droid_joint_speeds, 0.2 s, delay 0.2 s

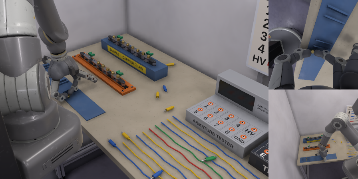R joints -47 33 -8 125 0 22 30, 405 275 814, 7 0 -100, 100 0 7, 7, tips 0 -18 158, 30 125 157, 0 12 161, -30 124 157. Torso joints 748. Camera -289 -621 1557, 65 52 -55, 61 -79 -3

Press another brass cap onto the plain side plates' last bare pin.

[0.00, 0.00, 0.00, 0.00, 0.00, 0.00, 0.00, 1.00, 0.000, 0.026, -0.015, 0.000, -0.035, 0.030, 0.000, -0.045, -0.020, 0.000, -0.034, 0.026, 0.000]
